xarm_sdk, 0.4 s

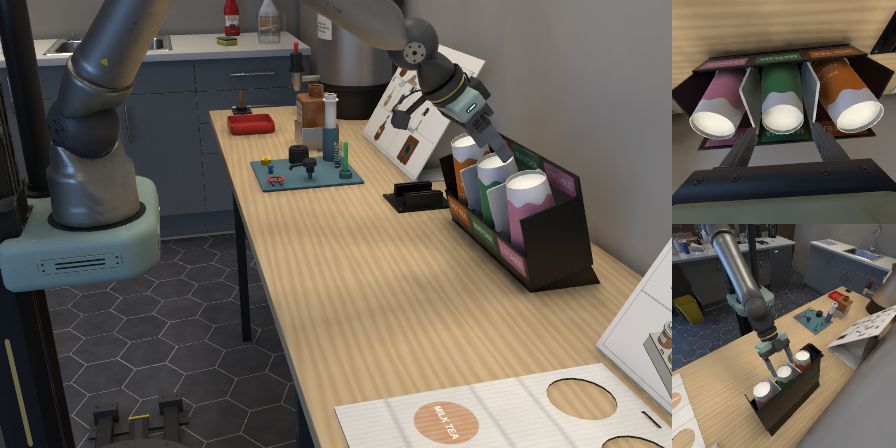R 687 -204 193, 66 0 -75, 0 100 0, 74. Camera 180 -1163 502, 23 89 -39, 97 -25 0
arm.set_servo_cartesian([687.2, -204.4, 192.6, 179.6, 41.0, 179.7])
arm.set_gripper_position(571)

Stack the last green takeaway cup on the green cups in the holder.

arm.set_servo_cartesian([638.1, -204.6, 232.2, 179.9, 35.9, 179.8])
arm.set_gripper_position(726)
